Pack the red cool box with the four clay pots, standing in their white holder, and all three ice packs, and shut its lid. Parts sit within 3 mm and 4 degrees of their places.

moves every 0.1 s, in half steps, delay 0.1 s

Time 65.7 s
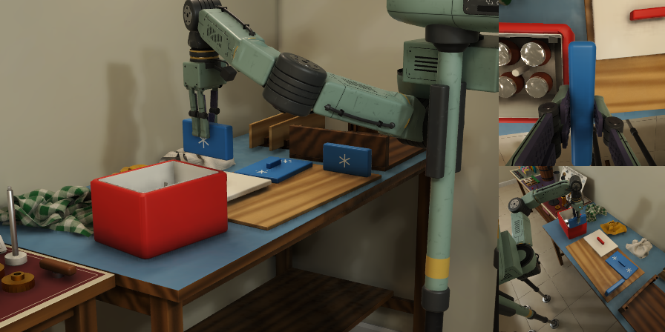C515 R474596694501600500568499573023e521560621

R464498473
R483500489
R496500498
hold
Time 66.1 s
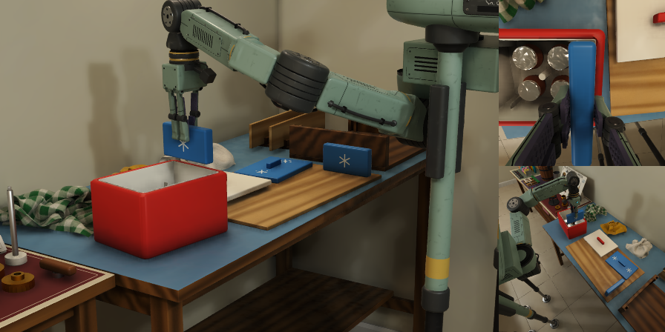C515 R466596687500600500569500572023e522560620

hold
R500510500
R500524500
R500542500
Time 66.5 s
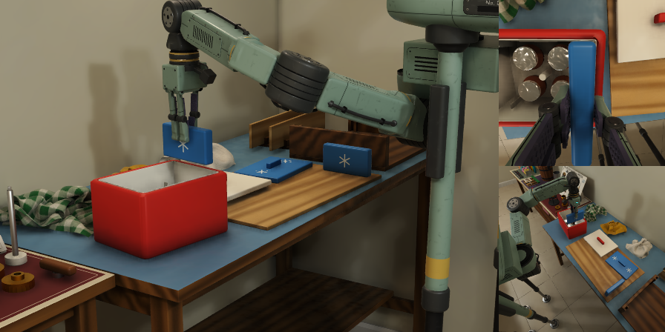C515 R466597687500600500569500572023e521560620

R502554501e499522488
R502550501e501518489
R500538500
R500526500
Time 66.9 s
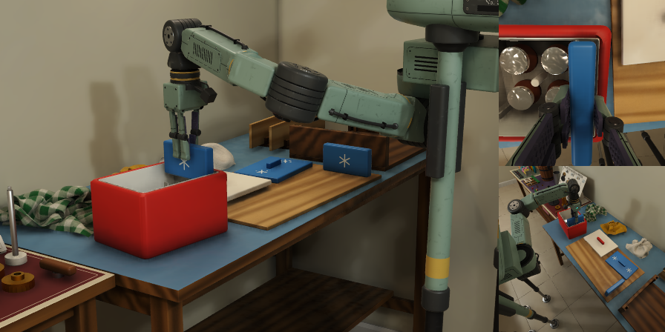C515 R466608687500600500569500572023e521566618

R500520500
R500510500
R500502500500500500532
hold
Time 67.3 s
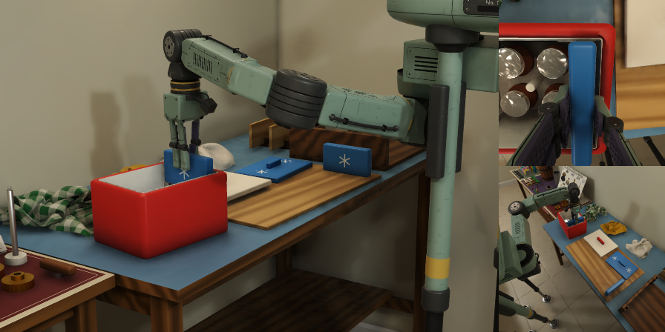C515 R466612687500600500569500572023e521567617

hold
hold
hold
hold
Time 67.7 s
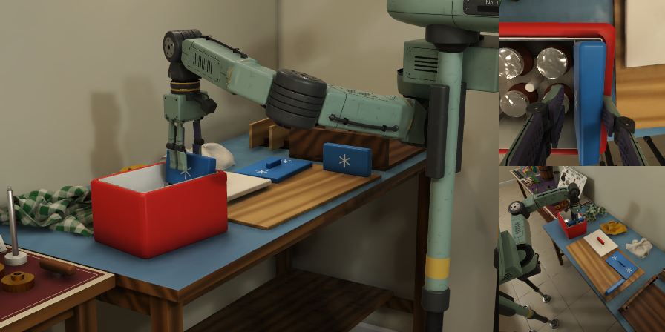C515 R466612687500600500569500572046e521567617

hold
hold
R502500501
R509500509
R516502517
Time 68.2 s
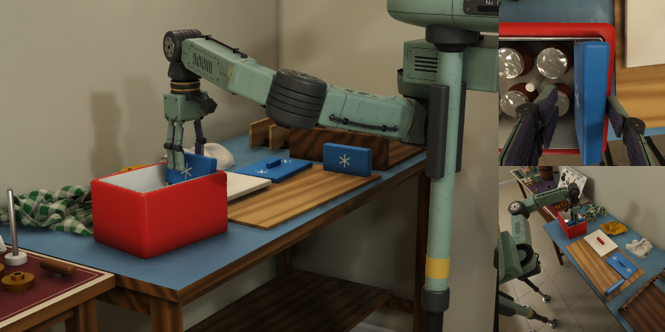C515 R466612687500600500569500572056e521567617

R514510516
R509516509
R504512502
hold
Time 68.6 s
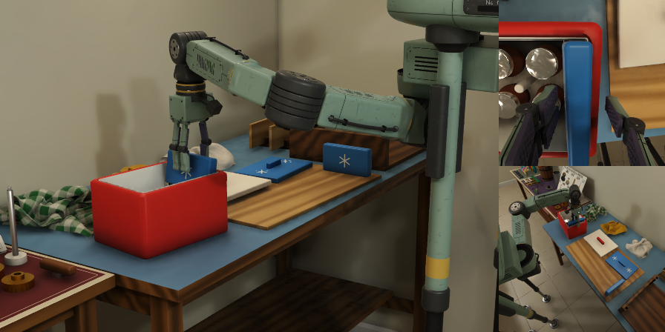C515 R469614690500600500569500572056e520568618

hold
R500500500500500500483
hold
hold
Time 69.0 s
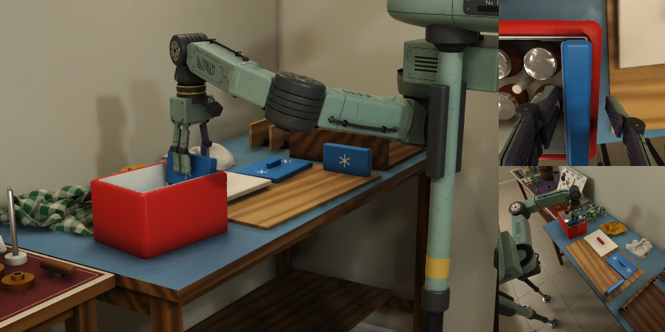C515 R469614690500600500569500572055e520569617

hold
hold
hold
R500502500
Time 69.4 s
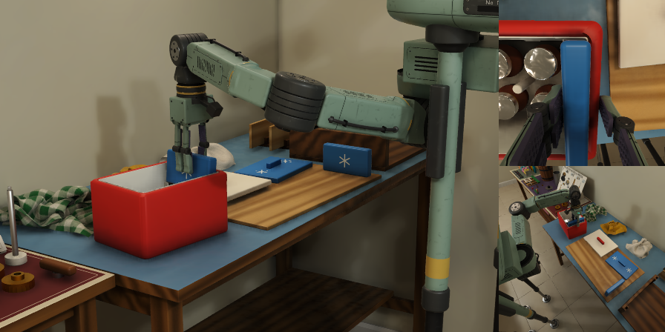C515 R469614690500600500569500572040e520569617

R500510500
R500522500e502502496
R500538500
R500550500
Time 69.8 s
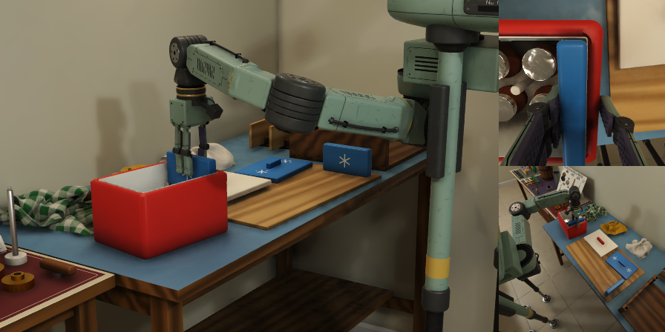C515 R469616690500600500569500572040e520569617

R500558500
R500562500
R500556500
R500548500e500518496
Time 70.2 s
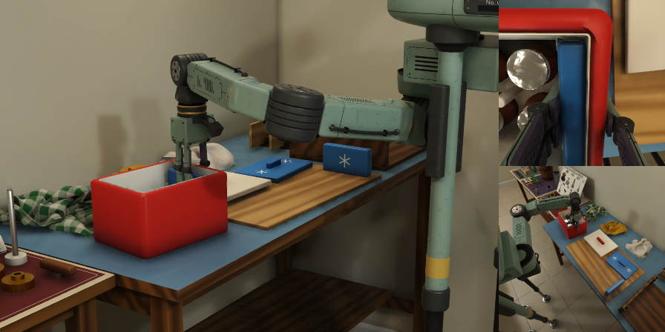C515 R469626690500600500569500572040e520574616

R500538500
R500526500
R500518500
hold
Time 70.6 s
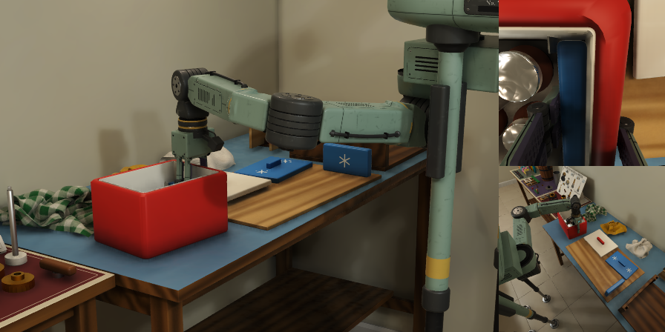C515 R469633690500600500569500572040e520577616

hold
hold
R500506500500500500506
hold
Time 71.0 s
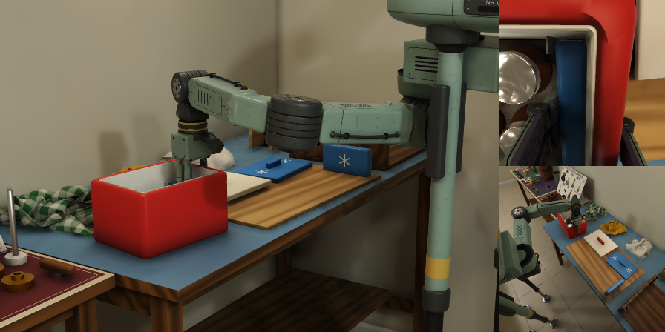C515 R469634690500600500569500572040e520578616

hold
hold
R500496500
R498484499
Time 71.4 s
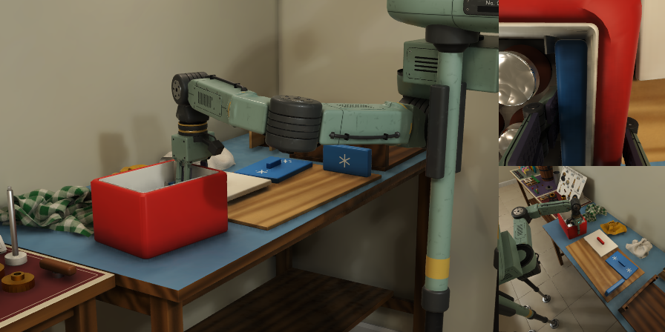C515 R469635690500600500569500572046e520578615

R498464499
R500434500
R502410501e505452507
R504396505e504442513
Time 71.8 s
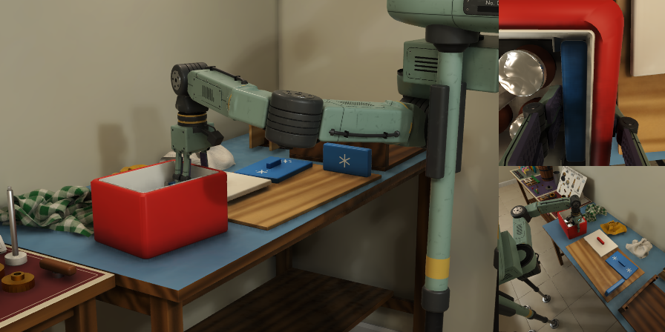C515 R469628690500600500569500572046e520575616

R513402514e503448517
R538434540501498498500e495464522
R565470567e492476525
R578498580500498500500e487482529
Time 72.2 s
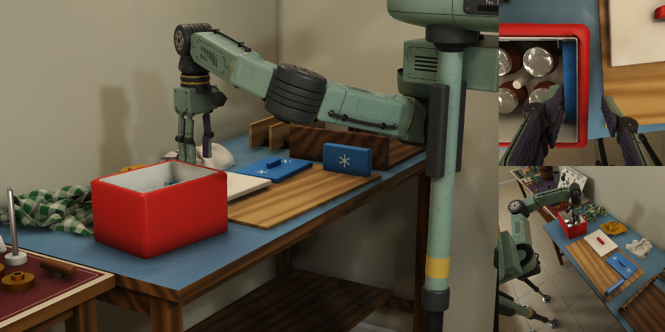C515 R472608694500600500569500573046e521565619

R578506580e484488532
R582510582501498498500e480488539
R578512580501498498500e479488545
R576510579500496500500e479486550
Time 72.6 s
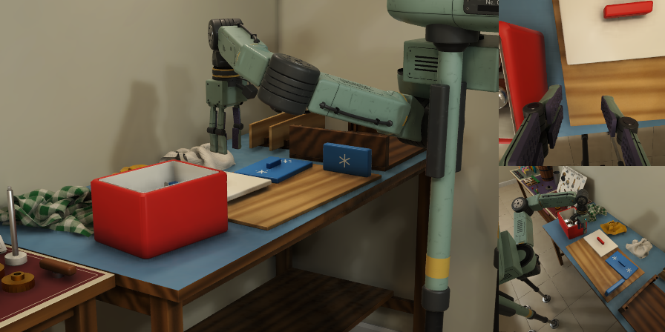C515 R489609711500600500568500574046e517561626

R577510577e478488556
R579510578501498498500e480484562
R578510580501498498500e481484569
R578508580501496498500e474504579
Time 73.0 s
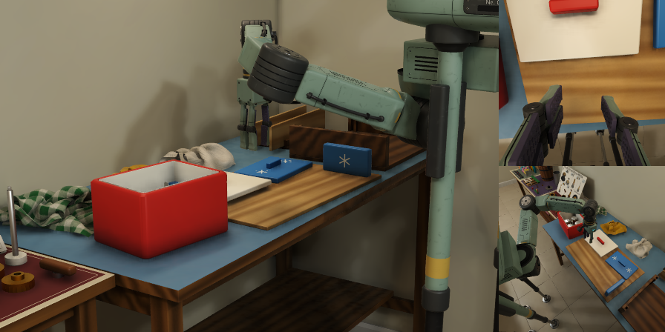C515 R506611728500600499566501575046e513558638

R578510580e470520586
R578510580503498499500
R578510580502496501500
R578508580
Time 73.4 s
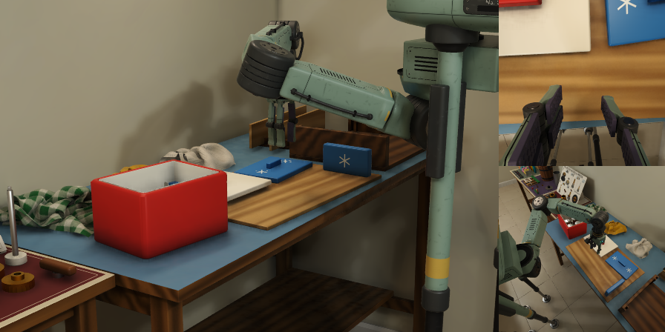C515 R523613745500600500564500577046e508559656

R578508580501498498500e493516602
R578510580501498498500e497522604
R580510581501496498500e507510605
R579508578e519496599
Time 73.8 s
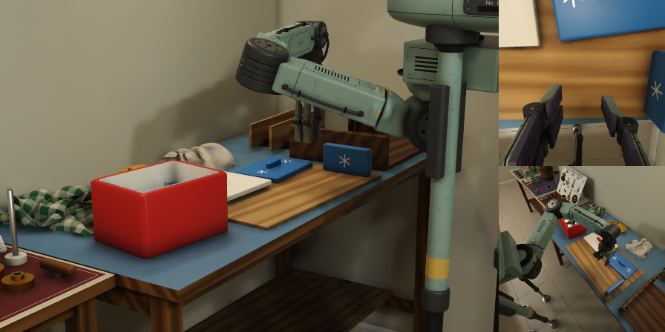C515 R539615762500600499563500578046e507560678

R579510578502498501500e527498601
R576510577e532496595
R571508572e534498587
R554504557503498499500e528500564
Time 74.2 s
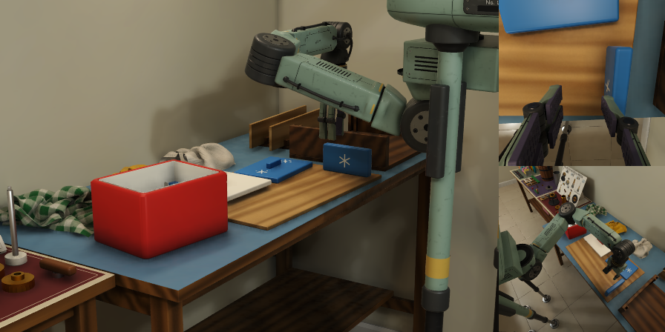C515 R556617778500600499561501579046e512559700

R534504535e519502539
R512502515
R504500505
R500500500
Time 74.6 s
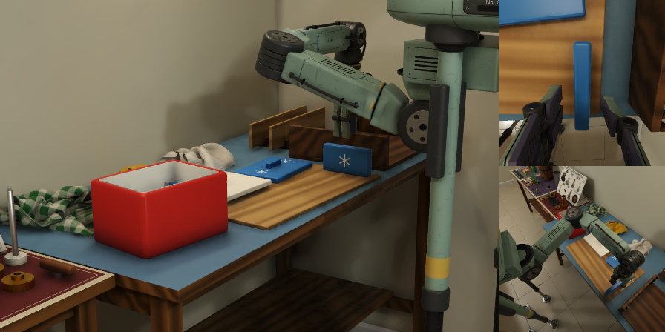C515 R564618787500600500560500580046e517559710

hold
hold
hold
R500510500
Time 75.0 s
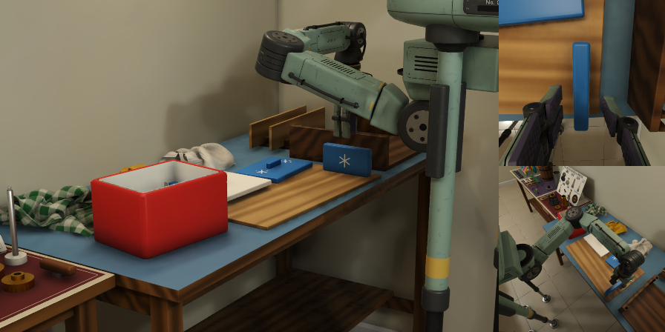C515 R564618787500600500560500580046e517560709

R500520500
R500534500
R501542498
R500544500
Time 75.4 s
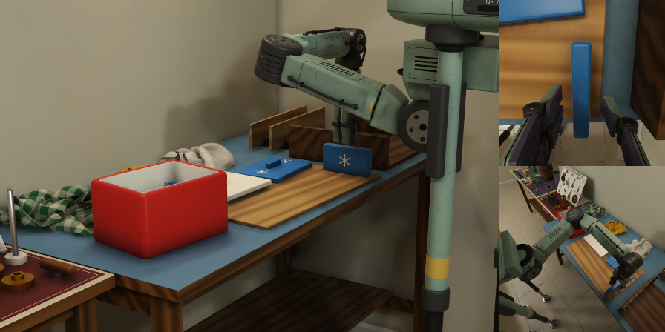C515 R564623787500600500560500580046e516562710

R500544500e496514503
R500536500
R500526500
R500514500
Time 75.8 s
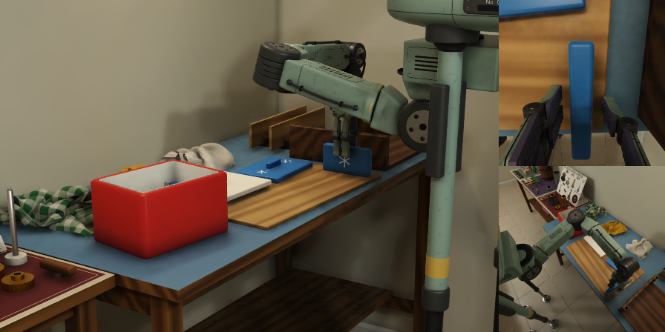C515 R564631787500600500560500580046e515565711

hold
hold
R498498499500500500473
hold
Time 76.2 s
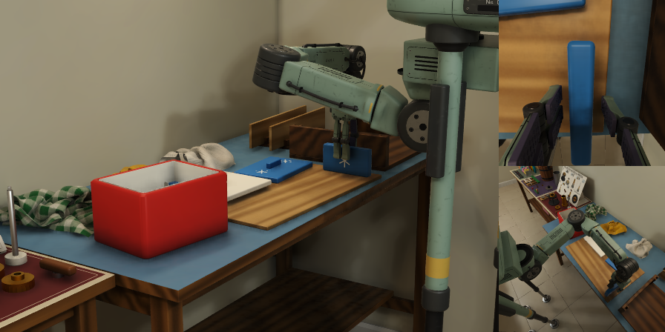C515 R564632787500600500560500580045e515566711

R500500500
hold
hold
hold
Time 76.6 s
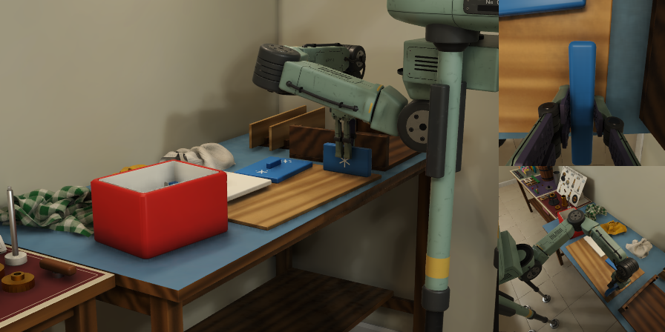C515 R564632787500600500560500580024e515566711

hold
R500500500500500500494
R500498500
R500486500
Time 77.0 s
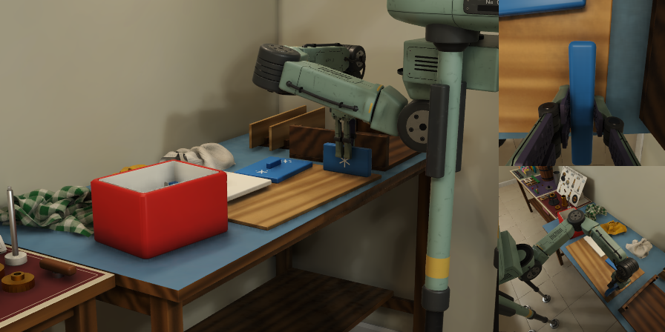C515 R564632787500600500560500580023e515566711

R496470495
R476454477
R456446455e481472441
R438450437e474476419
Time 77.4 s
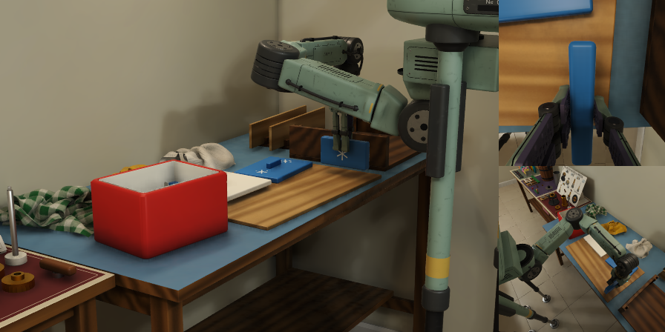C515 R561626784500600501561499580023e514564708

R429460428e473484408
R430468426498502499500e476492407
R426468424e481494405
R426468424497502501500e485496405
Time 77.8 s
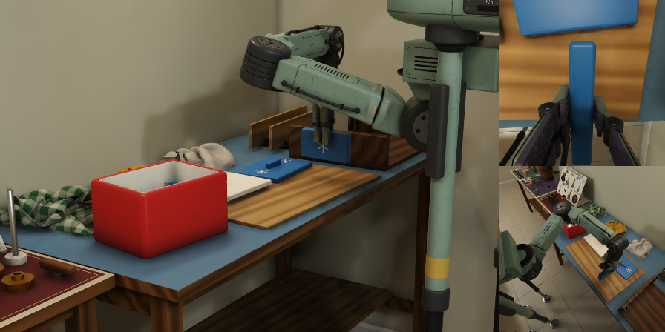C515 R546617768501600501561499579023e508560689

R428470425e491500408
R428470425500502500500e496500406
R427470427500502500500e501502411
R427470427e504504417
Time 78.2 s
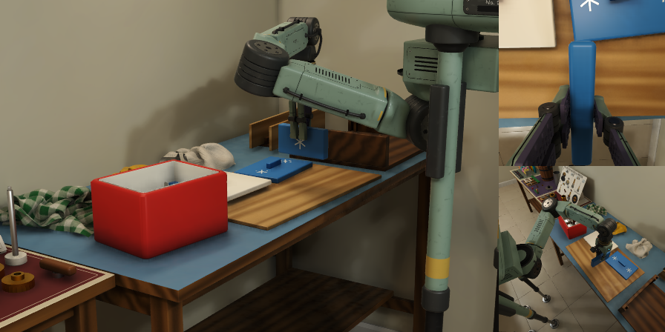C515 R531611752500600501562499578023e506560668

R428470425497502501500e508506419
R426468424497504501500e512504423
R426470424e515506427
R425470426500502500500e517508432
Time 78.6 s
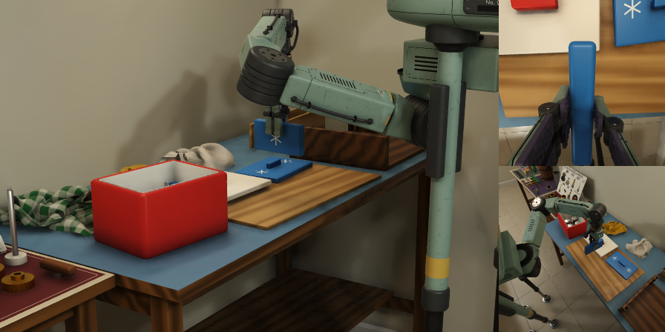C515 R513604735500600500564500577023e509562646

R425472426500502500500e519504436
R428476425e532478438
R426478424499502502500e533478439
R424480423499502502500e526494448
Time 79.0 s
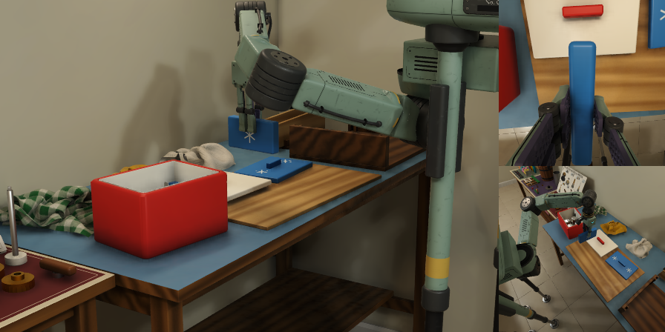C515 R500599721501600500565499576023e512561636

R423484423e519508458
R424490423498502499500e519506463
R426492424500504500500e526484466
R424494423e524482470
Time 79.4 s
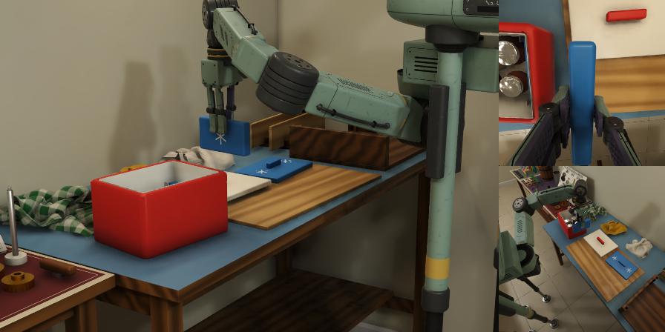C515 R483597704501600500566499575023e517562626

R424496423499502502500e516496477
R424500423e509508482
R424500423499502502500e504512488
R424498421e502510492
